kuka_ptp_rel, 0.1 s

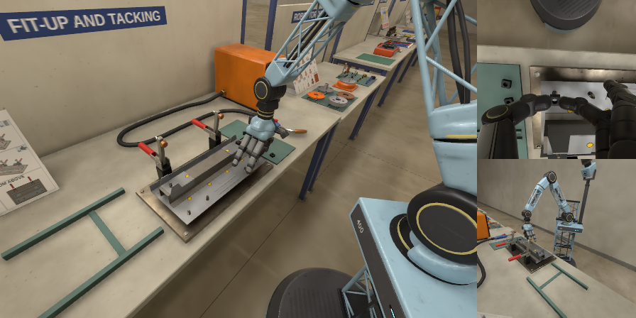R joints 59 30 12 119 -5 32 -100, 433 -412 879, 3 5 -100, 57 82 6, 11, tips 0 -21 158, 30 95 176, 0 14 160, -30 108 170. Torso joints 477. Base. Camera 472 284 1433, 4 -77 -64, -99 -10 5

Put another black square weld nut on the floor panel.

PTP_REL {A1 -0.10, A2 0.37, A3 -0.07, A4 0.02, A5 -0.11, A6 -0.38, A7 0.12}
GRIP(0.0)
